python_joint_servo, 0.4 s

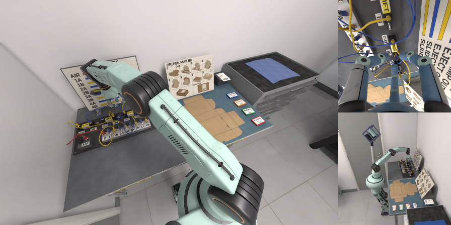R joints -31 53 49 -11 71 74, 603 321 174, 11 -9 -99, 76 -63 14, 27, tips 0 -22 147, 19 11 146, -19 11 147. Torso joints 315. Base. Head -20 53. Camera 38 184 709, 56 -21 -80, -34 -94 0
arm.servo_j([-0.539, 0.932, 0.856, -0.185, 1.239, 1.288])
arm.gripper.move(0.027)
arm.move_thumb(0.000, -0.022, 0.147)
arm.move_index(0.019, 0.011, 0.146)
arm.move_middle(-0.019, 0.011, 0.147)
torso.move(0.315)
base.move(0.000, 0.000, 0.000)
head.move(-0.350, 0.926)

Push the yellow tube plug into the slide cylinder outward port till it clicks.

arm.servo_j([-0.539, 0.922, 0.847, -0.179, 1.261, 1.282])
arm.move_middle(-0.019, 0.011, 0.146)
